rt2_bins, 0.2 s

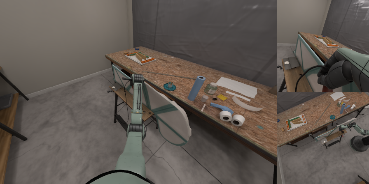R 774 -370 1027, 40 11 -91, 72 -65 23, 0, tips 19 50 149, 27 65 152, 6 68 150, -16 67 145. Base. Head -31 40. Camera 103 -44 1559, 65 -39 -65, -52 -86 0

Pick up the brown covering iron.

0 143 131 115 129 125 127 255 129 134 125 128 124 126 128 125 127 128 125 128 128 128 128 128 128
